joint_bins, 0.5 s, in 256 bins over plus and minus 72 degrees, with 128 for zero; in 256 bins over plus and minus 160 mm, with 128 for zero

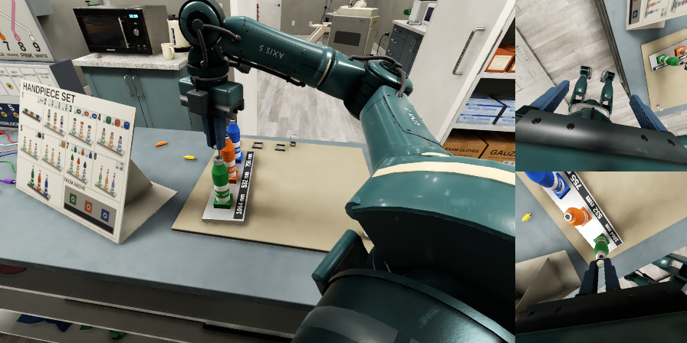R joints 96 61 -75 102 -83 108 -62, 437 -313 205, 1 1 -100, -97 -24 -2, 13. L joints 150 10 -109 80 -32 97 -117, 351 8 402, 0 0 -100, 0 -100 0, 110. Torso joints 375. Base. Head -47 38. Camera 86 -62 455, 54 -58 -61, -73 -68 0

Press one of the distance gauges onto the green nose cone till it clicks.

131 127 130 127 130 132 129 29 128 129 128 129 128 128 128 255 128 128 128 128 128 128
